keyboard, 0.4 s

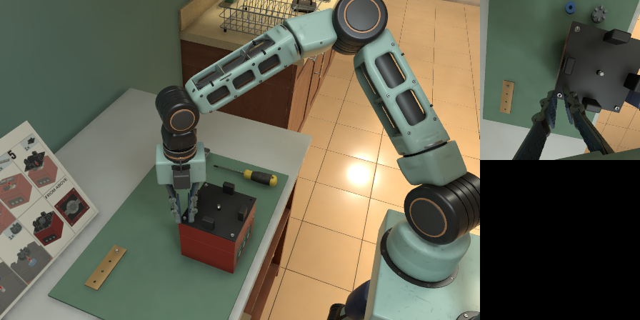R -93 691 584, 0 100 0, 99 0 14, 16. Base. Camera 855, 3 67 74, 100 -5 0

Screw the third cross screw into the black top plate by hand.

> w1 q51
